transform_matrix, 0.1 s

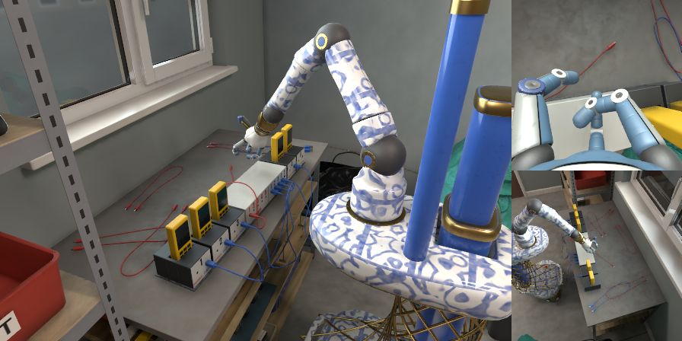R 598 -216 904, 58 -20 -79, -53 -83 -19, 34, tips 0 -37 142, -18 -11 96, -15 9 147. Base. Camera -47 895 1501, 42 -78 -47, -89 -46 -4
matrix: 0.616 -0.531 0.582 0.598 -0.528 -0.826 -0.196 -0.216 0.585 -0.186 -0.789 0.904; gripper: 0.034; thumb: 0.000 -0.037 0.142; index: -0.018 -0.011 0.096; middle: -0.015 0.009 0.147
base: 0.000 0.000 0.000

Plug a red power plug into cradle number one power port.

matrix: 0.613 -0.548 0.570 0.602 -0.532 -0.819 -0.215 -0.219 0.584 -0.171 -0.793 0.902; gripper: 0.035; thumb: 0.000 -0.038 0.141; index: -0.018 -0.011 0.095; middle: -0.015 0.009 0.146
